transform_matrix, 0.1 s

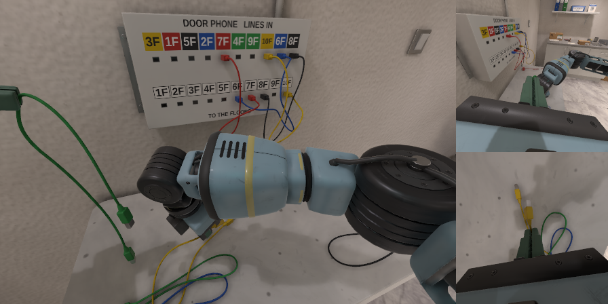R 527 67 819, 22 -21 -95, -68 -73 1, 3. L 447 263 1149, 53 -82 -19, -84 -50 -18, 2. Base. Head 2 31. Camera 241 3 1206, 86 3 -51, 3 -100 0
right matrix: 0.700 -0.681 0.216 0.527 -0.648 -0.732 -0.210 0.067 0.301 0.007 -0.954 0.819; gripper: 0.003
left matrix: -0.051 -0.844 0.534 0.447 -0.258 -0.505 -0.824 0.263 0.965 -0.180 -0.192 1.149; gripper: 0.002
base: 0.000 0.000 0.000
head: 0.035 0.540

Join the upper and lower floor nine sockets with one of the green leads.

right matrix: 0.776 -0.580 0.250 0.538 -0.551 -0.815 -0.179 0.081 0.308 0.001 -0.952 0.816; gripper: 0.000
left matrix: -0.042 -0.846 0.531 0.447 -0.249 -0.506 -0.826 0.265 0.967 -0.168 -0.190 1.149; gripper: 0.000
